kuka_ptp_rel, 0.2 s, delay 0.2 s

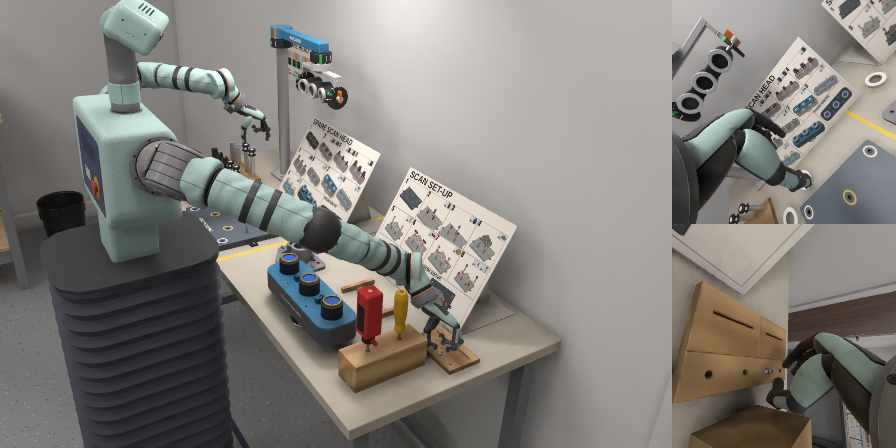R joints 57 52 -86 50 66 -72 93, 517 -534 828, -32 -30 -90, 70 -72 -1, 9, tips 14 24 91, 14 55 92, 6 37 62. L joints 48 88 -42 126 86 -76 74, 442 299 1090, 0 1 -100, -100 9 0, 40, tips 13 -3 105, 13 -75 105, 6 -37 62. Torso joints 331. Base. Camera -284 -1411 1746, 45 77 -46, 86 -50 1

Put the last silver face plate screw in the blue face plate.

R: PTP_REL {A1 -0.13, A2 -0.49, A3 0.02, A4 -0.82, A5 -0.13, A6 0.39, A7 -0.30}
R: GRIP(8.7)
L: PTP_REL {A1 -0.04, A2 -0.02, A3 0.00, A4 -0.11, A5 0.00, A6 0.08, A7 -0.12}
L: GRIP(39.7)
